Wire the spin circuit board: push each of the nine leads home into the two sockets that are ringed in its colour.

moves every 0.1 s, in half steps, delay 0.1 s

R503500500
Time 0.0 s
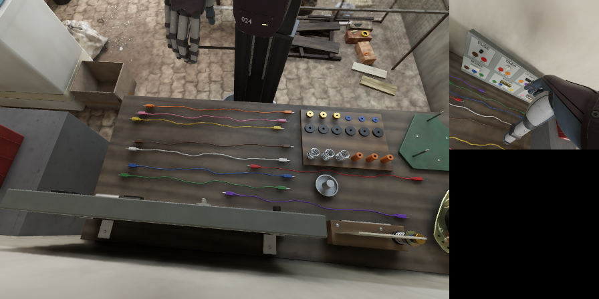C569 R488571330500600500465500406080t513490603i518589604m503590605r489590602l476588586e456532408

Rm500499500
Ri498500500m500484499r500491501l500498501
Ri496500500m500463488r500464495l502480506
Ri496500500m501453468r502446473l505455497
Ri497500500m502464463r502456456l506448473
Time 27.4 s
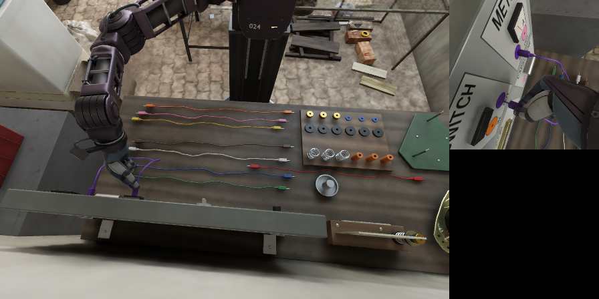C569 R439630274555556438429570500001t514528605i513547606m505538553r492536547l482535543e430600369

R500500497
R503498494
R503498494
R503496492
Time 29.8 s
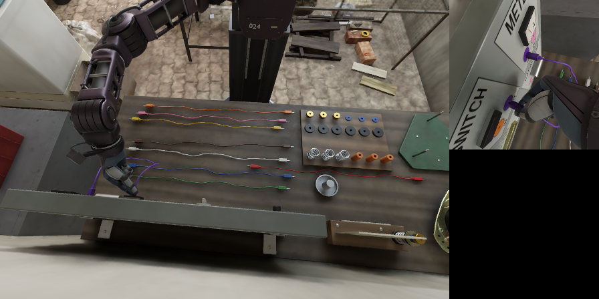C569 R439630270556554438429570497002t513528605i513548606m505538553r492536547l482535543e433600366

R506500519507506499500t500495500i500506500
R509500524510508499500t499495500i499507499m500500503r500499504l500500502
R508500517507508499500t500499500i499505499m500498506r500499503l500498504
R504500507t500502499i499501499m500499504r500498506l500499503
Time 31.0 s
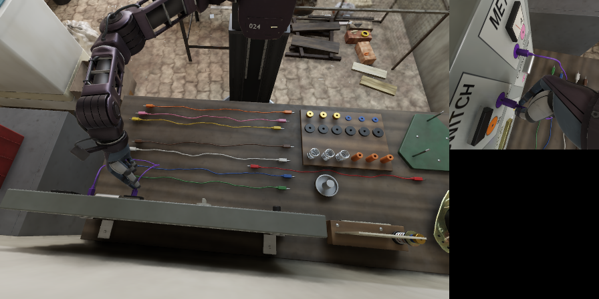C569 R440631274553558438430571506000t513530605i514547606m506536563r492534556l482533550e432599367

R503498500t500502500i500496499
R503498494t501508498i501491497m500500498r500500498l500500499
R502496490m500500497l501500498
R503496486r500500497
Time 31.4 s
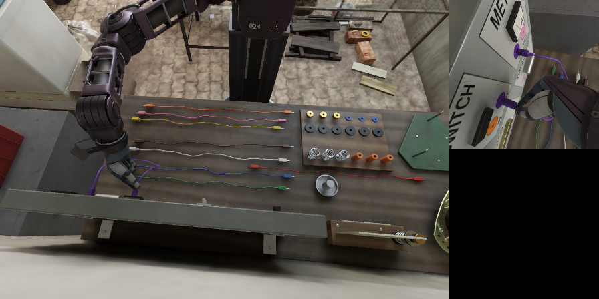C569 R440631273553558438430571506000t511531605i514545606m506536562r492534555l482533550e432599366

R505496482m500500497l501500498
R505496482m500500497r500500498l500500498
R504498483
R505502485m500500498r500500498l500500498
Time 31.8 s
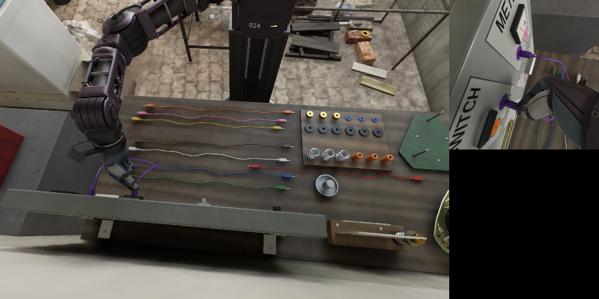C569 R439630272553558438430571506000t511532605i514545606m506536558r492534552l482533547e434599364

R508504488
R510502488
R512500486
hold
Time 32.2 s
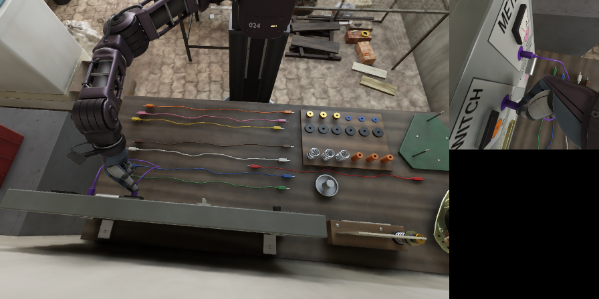C569 R439630272553558438430571506000t511532605i514545606m506536557r492534551l482533546e435599364

Rm500501499r500501499l500501499
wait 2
R507502496
R506502503
R505502506
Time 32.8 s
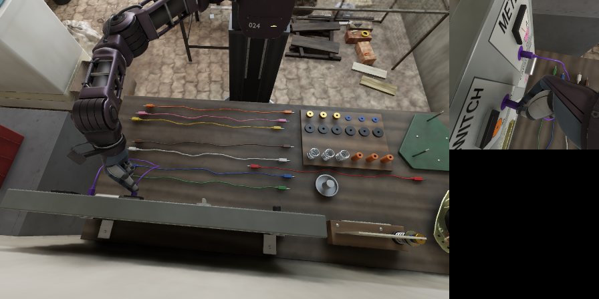C569 R439630272553558438430571506000t512532605i514546606m506537556r492535550l482534545e434599365

R505502509
R504500507t501503498i501495498m500499501r500500501l500500501
R504498507t500496499i500504499m500499504r500500503
R498490513t499492500i499510500m500499506l500499504
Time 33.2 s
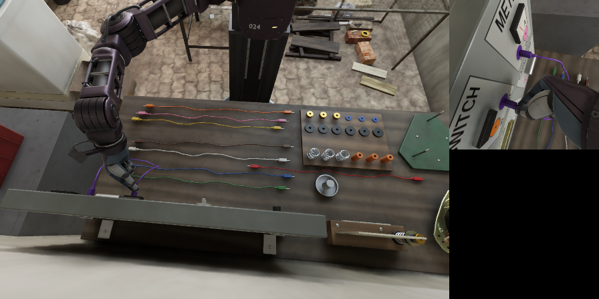C569 R439630273553558438430571506000t513531605i514545606m506537556r492535550l482534545e432599366

R495484521500498500500t499491500i499511499
R514486533497492503500t500494500i499508500m500500502r500500502l500499503
R539494540493484507500m500500501e469500540
R572512531490476509500i500501500r500500502l500500502e479506527
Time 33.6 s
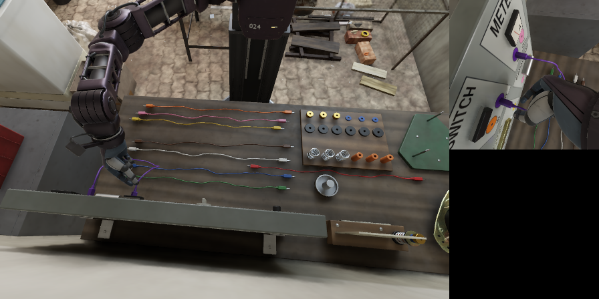C569 R441628278555557439428570502010t513523604i513556605m506536562r492534553l482533549e428599372

R594528517490472512500e494512508
R604538507488466514500
R600540503485460516500r500499501
R596540501481456518500
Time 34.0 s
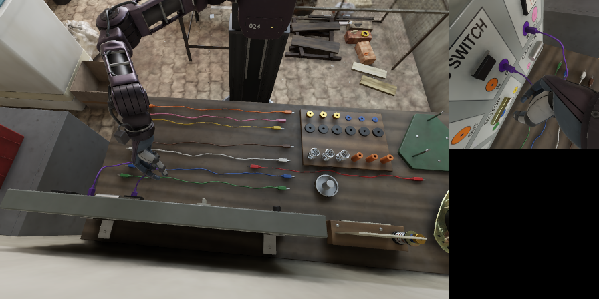C569 R461634281562558447424562479010t513523604i513556605m506536562r492534555l482533550e428603372

R592536503481454518500
R589534503482452519500
R585532501481452520500e518514481
R579530501479452519500
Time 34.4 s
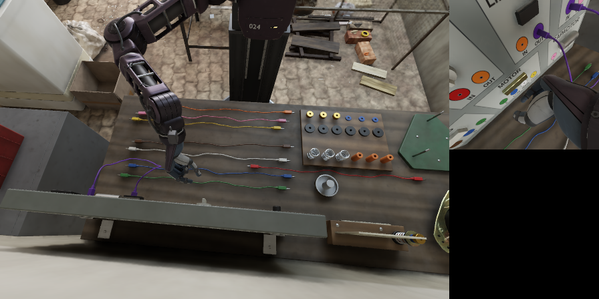C569 R480643282569561462430546446010t513523604i513556605m506536562r492534556l482533550e431607369

R579530501479452519500
R579532501481452520500
R582532501481452520500
R591534501481452520500
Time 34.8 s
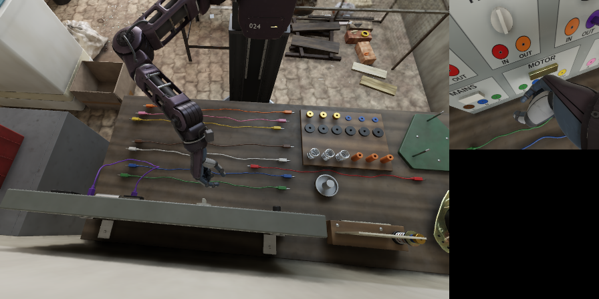C569 R497650282571567478449526418010t513523604i513556605m506536562r492534556l482533550e437611363

R596536501481454518500e544514465
R600540503482458516500e551512461
R600544503484464515500
R595548503487470515500
